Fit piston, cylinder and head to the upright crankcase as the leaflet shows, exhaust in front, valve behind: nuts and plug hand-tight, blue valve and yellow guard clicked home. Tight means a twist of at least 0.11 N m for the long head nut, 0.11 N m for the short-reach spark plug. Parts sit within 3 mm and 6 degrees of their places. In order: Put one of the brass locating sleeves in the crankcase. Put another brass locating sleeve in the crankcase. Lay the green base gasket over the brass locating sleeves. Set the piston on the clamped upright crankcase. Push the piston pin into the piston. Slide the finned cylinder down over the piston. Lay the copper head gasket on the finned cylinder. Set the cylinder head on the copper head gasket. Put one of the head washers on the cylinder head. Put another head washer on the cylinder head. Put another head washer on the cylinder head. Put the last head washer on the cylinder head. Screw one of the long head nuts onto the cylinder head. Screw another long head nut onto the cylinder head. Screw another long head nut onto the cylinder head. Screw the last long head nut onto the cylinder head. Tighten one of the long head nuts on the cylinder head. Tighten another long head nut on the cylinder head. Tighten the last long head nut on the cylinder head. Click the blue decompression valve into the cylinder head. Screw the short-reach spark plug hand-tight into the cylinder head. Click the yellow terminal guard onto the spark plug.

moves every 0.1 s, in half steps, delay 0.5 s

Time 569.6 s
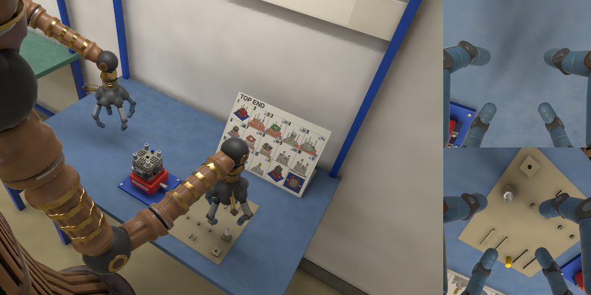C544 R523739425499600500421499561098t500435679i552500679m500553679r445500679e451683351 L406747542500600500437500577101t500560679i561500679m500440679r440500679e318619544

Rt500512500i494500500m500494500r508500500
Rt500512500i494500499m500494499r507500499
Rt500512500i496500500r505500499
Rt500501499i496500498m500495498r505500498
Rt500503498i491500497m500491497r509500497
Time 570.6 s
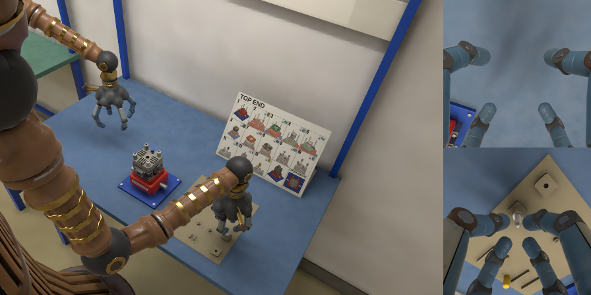C544 R528752420500600501415500553031t500473679i524500679m500524678r477500679e449683351 L406747542500600500437500577101t500560679i561500679m500440679r440500679e318619544

R499518496t500505498i492500496m500492496r507500496
Rt500511494i483500491m500484491r516500491
Rt500509495i486500493
Rt500504498i491500495m500493496r509500495
Rt500501500i495501497m500498499r506501497
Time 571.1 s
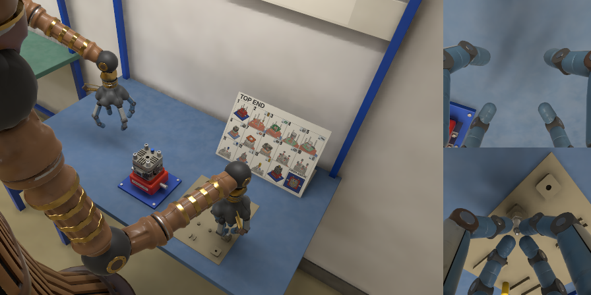C544 R528759421500600500415500553019t500479676i517500675m500517675r484500676e450683351 L406747542500600500437500577101t500560679i561500679m500440679r440500679e318619544

Rt500504498i490501494m500493496r510501494
Rm500492496r511501494
hold
hold
Ri489501494
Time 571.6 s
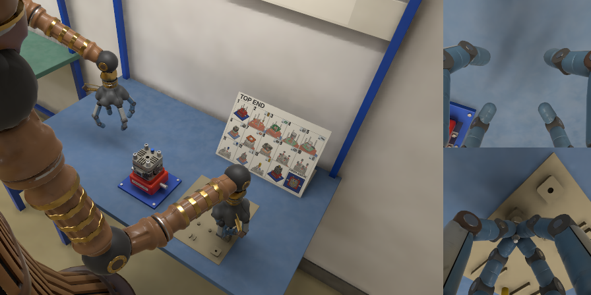C544 R528762421500600500415500553008t500484674i513499674m500512673r487499674e450683352 L406747542500600500437500577101t500560679i561500679m500440679r440500679e318619544

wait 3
Rm500492495
hold
hold
Rt500502499i495500497m500496498r506500497
Rt500501500i499500500m500500501r501500500
Rt500501500i499500500m500499500r501500500
Rt500501499i499500499m500499499r501500499
Rt500501499i499500499m500499499r501500499
hold
Ri498500499
R499488498m500498499r502500499
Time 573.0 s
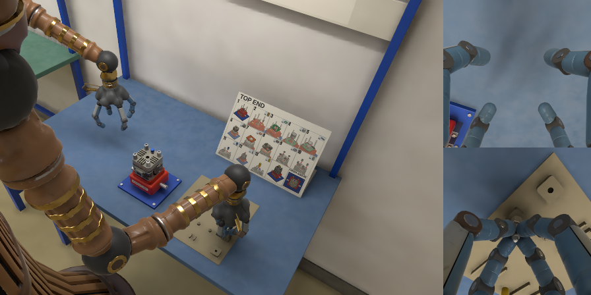C544 R528762421500600500415500553008t500484675i513499675m500512674r487499675e450683352 L406747542500600500437500577101t500560679i561500679m500440679r440500679e318619544

R499468498
R500458497i497500499e512496493
R499458496t500502499r503500499e514496492
R499470496m500497498r503500498
R498486497i497500498
R500496497r503500498
Ri496501498
Rt500502498m500497498r504500498
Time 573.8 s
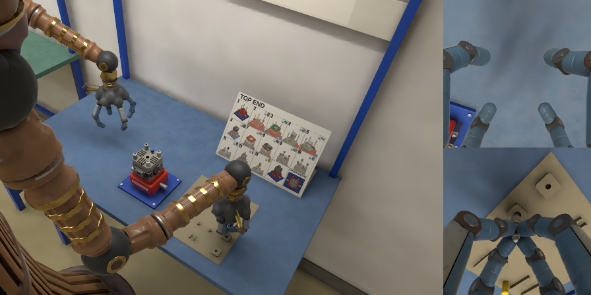C544 R528756421500600500415500553009t500483675i514499675m500512674r486499675e450683351 L406747542500600500437500577101t500560679i561500679m500440679r440500679e318619544

hold
Ri496500498
Rt500503499m500496498
Rt500494504i504501502m500506504r496501503
Rt500498502i498501499m500501501r502501500
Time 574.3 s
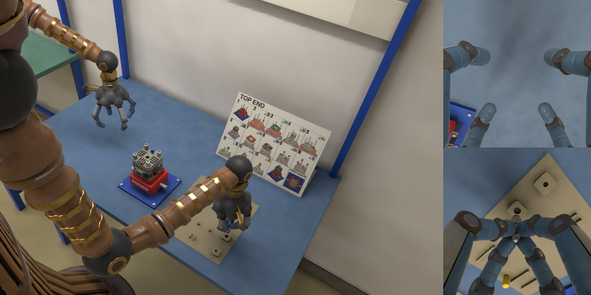C544 R528752421500600500415500553008t500484675i513499675m500512674r486499675e450683351 L406747542500600500437500577101t500560679i561500679m500440679r440500679e318619544

Rt500503498i491501495m500493496r509501495
Rt500510495i485500492m500486492r515500491
Rt500496503i507500504m500507504r493500504
Rt500496505i505501506m500505506r495501506
Rt500498504i504501505m500504505r496501505
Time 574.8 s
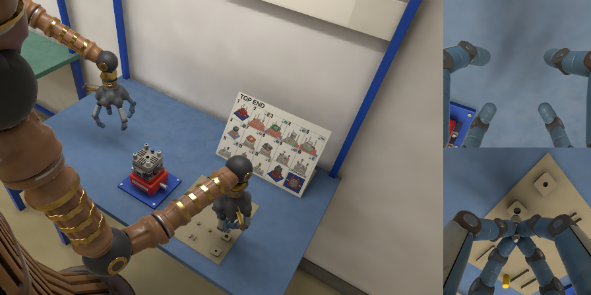C544 R528752421500600500415500553010t500483675i514499675m500512674r486499675e450683351 L406747542500600500437500577101t500560679i561500679m500440679r440500679e318619544

Rt500503501i499500502m500498502r501500502
Rt500505500i495500500m500495500r505500500
Rt500505500i495500500m500494500r505500500
Rt500505500i494500500m500494500r506500500
Rt500505500i494500499m500493499r506500499
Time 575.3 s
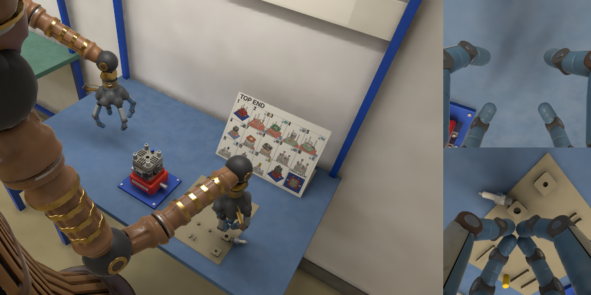C544 R528752421500600500415500553015t500481678i514500677m500515677r485500677e450683351 L406747542500600500437500577101t500560679i561500679m500440679r440500679e318619544

Rt500506499i497500500r504500500
Rt500495503i506500503m500504502r494500503
Rt500470509i545500510m500528508r450500510
Rt500430507i598500499m500570506r406500500
Rt500420498i612500483m500585498r383500478
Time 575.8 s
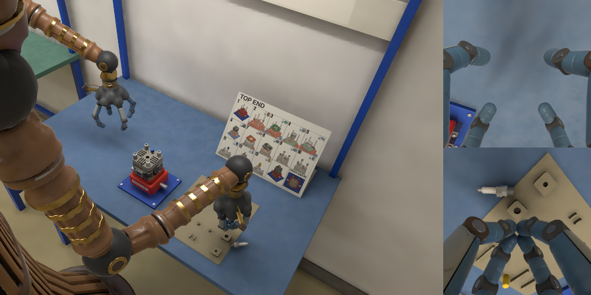C544 R528752421500600500415500553007t500486679i512500680m500513680r488500680e450683351 L406747542500600500437500577101t500560679i561500679m500440679r440500679e318619544

Rt500439491i586500473m500564493r412500470
Rt500468491i545500477r454500476
Rt500487495i519500487m500519493r482500487
Rt500494498i511500491m500511496r491500492
Rt500496499i507500494
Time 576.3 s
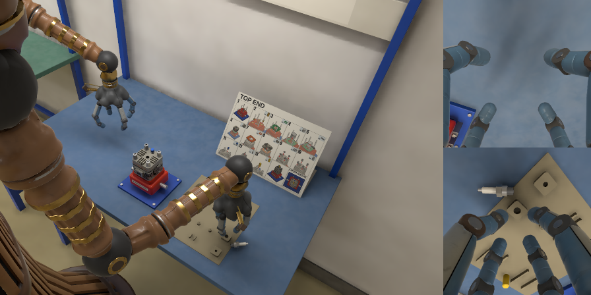C544 R528752421500600500415500553063t500456689i552500691m500538689r446500691e450683351 L406747542500600500437500577101t500560679i561500679m500440679r440500679e318619544

Rt500498499
R500500497500502500500t500507500i504500496m500498500
R504502495500508500500t500513500m500492500
R510506493500516500500t500512500i502500498m500489500
R517510490500526500500t500509499m500490499
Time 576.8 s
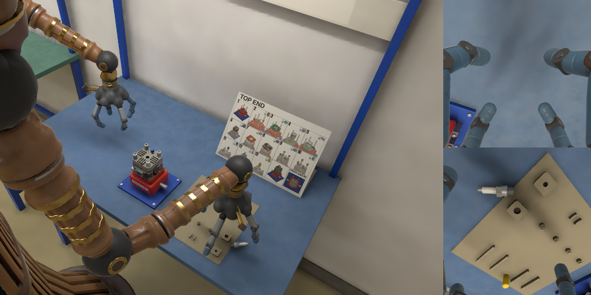C544 R528752421500600500415500553195t500392680i641500662m500607680r356500660e450683351 L406747542500600500437500577101t500560679i561500679m500440679r440500679e318619544

R521512488500532500500t500505499m500490499
R521510488502534499500t500504500m500490500
R521510488502534499500t500505500m500488500
R522512489500534500500t500507500m500488500
R522512489500532500500t500508500m500489500
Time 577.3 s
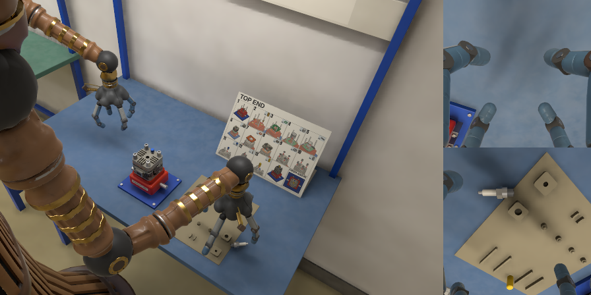C544 R529753420500600500419500558180t500402679i642500661m500601680r360500662e451683351 L406747542500600500437500577101t500560679i561500679m500440679r440500679e318619544

R521512488500532500500t500507500m500488500
R521512488502534499500t500507500m500488500
R522512489502534499500t500507500m500488500
R519512489500532500500t500508500m500488500
R519512489500532500500t500508500m500488500
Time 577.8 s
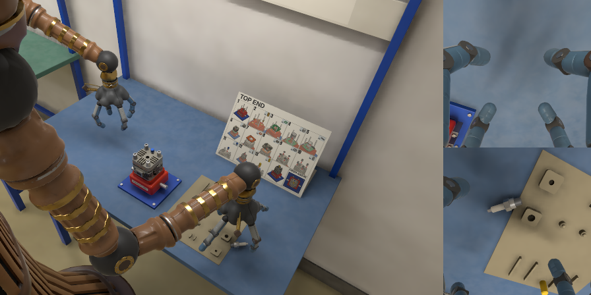C544 R535757418500600500441500581154t500411679i643500660m500585679r360500662e455682351 L406747542500600500437500577101t500560679i561500679m500440679r440500679e318619544

R517514490500528500500t500508500m500488500
R512520493502518499500t500510500m500488500
R505528494502508499500t500512500m500488500
R499520496t500512500m500488500
Rt500512500m500488500
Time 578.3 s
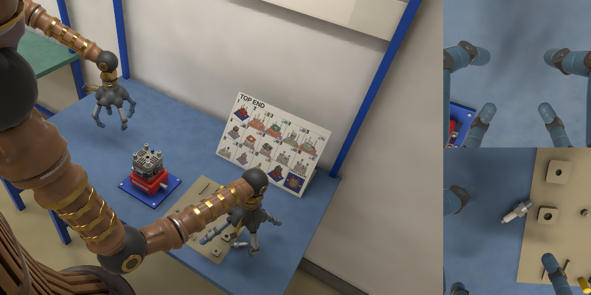C544 R541760415500600500470500595125t500423679i643500660m500567679r360500662e459681351 L406747542500600500437500577101t500560679i561500679m500440679r440500679e318619544

R499498498500500500500t500512500m500487500
Rt500512500m500487500
Rt500512500m500487500
Rt500512500m500487499
Rt500512500m500487499
